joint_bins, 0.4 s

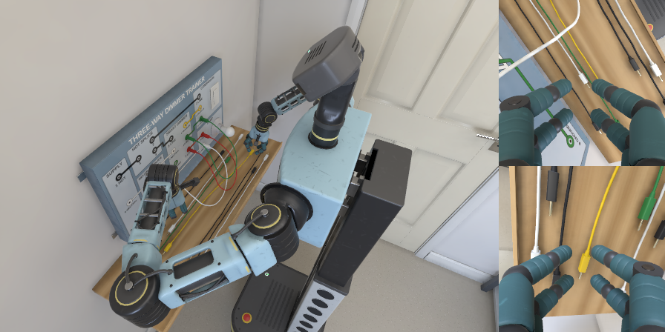R joints 53 85 -91 116 58 -49 32, 371 -373 65, 20 0 -98, 96 20 20, 19, tips 18 -18 131, 19 18 131, -19 17 131, -19 -17 131. L joints 68 53 -80 120 73 -74 29, 429 124 201, 14 -23 -96, -79 56 -25, 20, tips 19 18 131, 19 -18 131, -19 -18 131, -19 18 131. Torso joints 798. Base. Camera 2 545 1016, 26 -62 -74, -90 -43 5

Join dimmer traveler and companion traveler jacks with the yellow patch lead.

130 115 132 112 145 115 133 44 128 128 128 128 128 128 128 128 128 128 128 128 113 122 119 107 112 129 156 44 128 128 128 128 128 128 128 128 128 128 128 128 128 128 128 128
